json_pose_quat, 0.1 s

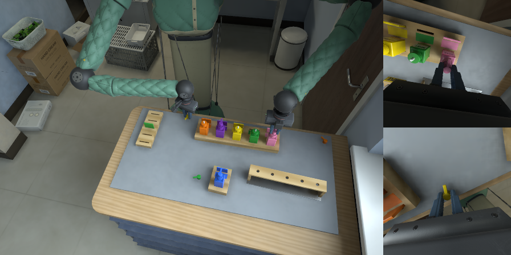R 495 3 25, 0 0 -100, -47 -88 0, 18. L 672 413 135, 0 0 -100, 19 98 0, 18. Base. Camera 1351 106 1159, -56 -6 -82, -3 100 -5
{"right": {"position": [0.495, 0.003, 0.025], "rotation": [0.000, -0.970, 0.241, -0.001], "gripper": 0.018}, "left": {"position": [0.672, 0.413, 0.135], "rotation": [0.001, 0.095, 0.995, 0.000], "gripper": 0.018}, "base": [0.000, 0.000, 0.000]}

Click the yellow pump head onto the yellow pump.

{"right": {"position": [0.499, 0.007, 0.051], "rotation": [0.000, -0.977, 0.214, 0.000], "gripper": 0.009}, "left": {"position": [0.672, 0.413, 0.130], "gripper": 0.009}}
